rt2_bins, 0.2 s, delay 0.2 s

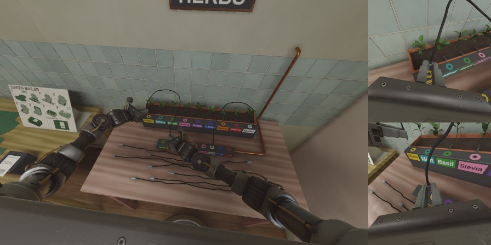R 563 140 110, 66 54 -52, 61 -79 -5, 11. L 698 320 167, 79 -34 -51, -47 -87 -15, 11. Base. Camera 126 10 803, 62 8 -78, 12 -99 0

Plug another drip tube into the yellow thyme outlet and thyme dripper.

0 128 128 123 127 126 133 255 128 128 123 122 129 128 255 128 128 128
